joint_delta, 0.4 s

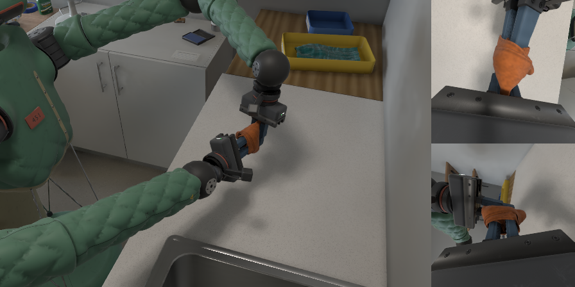R joints 121 54 -127 117 90 12 75, 794 -116 162, 53 84 -11, 31 -31 -90, 12. L joints 110 18 -99 84 116 -85 -58, 812 -87 146, -8 -12 -99, -85 53 0, 11. Torso joints 537. Base. Camera 791 -896 840, -8 74 -66, 99 12 2

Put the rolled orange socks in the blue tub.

R516526487516447497550501 L500500500500499501501495 B500500500
